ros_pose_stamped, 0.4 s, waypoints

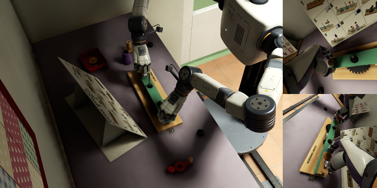R 524 -119 81, 13 -7 -99, 13 99 -5, 35, tips 15 22 124, 23 72 125, 7 72 125, -10 40 66, -21 39 60. L 525 157 71, 1 -1 -100, -95 -32 0, 35, tips 15 -22 124, 24 -72 126, 6 -72 125, -10 -40 66, -22 -40 59. Base. Camera 866 853 1252, -19 -57 -80, -92 39 -6
right_pose: {position: {x: 0.5235, y: -0.1186, z: 0.0809}, orientation: {x: 0.064, y: 0.995, z: -0.031, w: 0.069}}
right_gripper: {position: 0.0349}
right_thumb: {thumb_x: 0.0153, thumb_y: 0.0217, thumb_z: 0.1240}
right_index: {index_x: 0.0235, index_y: 0.0715, index_z: 0.1252}
right_middle: {middle_x: 0.0067, middle_y: 0.0717, middle_z: 0.1253}
right_ring: {ring_x: -0.0097, ring_y: 0.0403, ring_z: 0.0662}
right_little: {little_x: -0.0210, little_y: 0.0388, little_z: 0.0596}
left_pose: {position: {x: 0.5251, y: 0.1571, z: 0.0712}, orientation: {x: 0.814, y: -0.581, z: 0.004, w: 0.002}}
left_gripper: {position: 0.0353}
left_thumb: {thumb_x: 0.0148, thumb_y: -0.0216, thumb_z: 0.1241}
left_index: {index_x: 0.0240, index_y: -0.0720, index_z: 0.1256}
left_middle: {middle_x: 0.0061, middle_y: -0.0719, middle_z: 0.1249}
left_ring: {ring_x: -0.0098, ring_y: -0.0400, ring_z: 0.0659}
left_little: {little_x: -0.0216, little_y: -0.0395, little_z: 0.0593}
base: {forward: 0.0000, left: 0.0000, turn_left: 0.000}

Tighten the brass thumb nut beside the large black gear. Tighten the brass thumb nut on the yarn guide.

right_pose: {position: {x: 0.5230, y: -0.1190, z: 0.0806}, orientation: {x: -0.308, y: 0.948, z: -0.004, w: 0.076}}
right_thumb: {thumb_x: 0.0149, thumb_y: 0.0214, thumb_z: 0.1241}
right_index: {index_x: 0.0239, index_y: 0.0716, index_z: 0.1251}
right_ring: {ring_x: -0.0098, ring_y: 0.0404, ring_z: 0.0661}
right_little: {little_x: -0.0208, little_y: 0.0387, little_z: 0.0597}
left_pose: {position: {x: 0.5247, y: 0.1567, z: 0.0700}, orientation: {x: 0.974, y: -0.228, z: 0.001, w: 0.003}}
left_thumb: {thumb_x: 0.0149, thumb_y: -0.0212, thumb_z: 0.1242}
left_middle: {middle_x: 0.0061, middle_y: -0.0725, middle_z: 0.1250}
left_ring: {ring_x: -0.0098, ring_y: -0.0399, ring_z: 0.0659}
left_little: {little_x: -0.0218, little_y: -0.0397, little_z: 0.0588}
base: {forward: 0.0000, left: 0.0001, turn_left: 0.000}
